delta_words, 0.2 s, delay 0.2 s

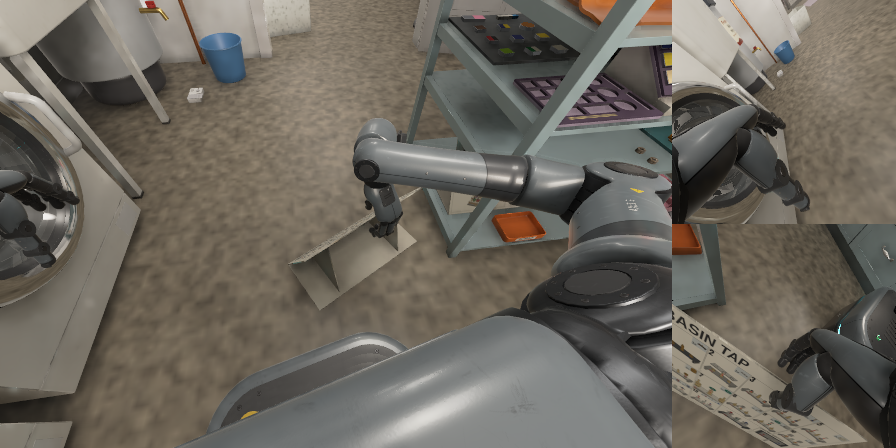R 101 542 409, -23 92 32, 54 39 -74, 37, tips 16 20 123, 26 74 124, 6 74 124, -15 74 121. L -432 337 232, 0 100 -1, 34 -1 -94, 96, tips 17 11 122, 29 -105 124, 6 -105 125, -18 -105 121. Base. Head -20 55. Camera 821, 0 82 57, 100 0 0

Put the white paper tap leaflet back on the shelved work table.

R left 9 down 27 away 13 tipaway 0t500500500i500500500m500500500r500500500 L right 0t500500500i500500500m500500500r500500500 B500500500
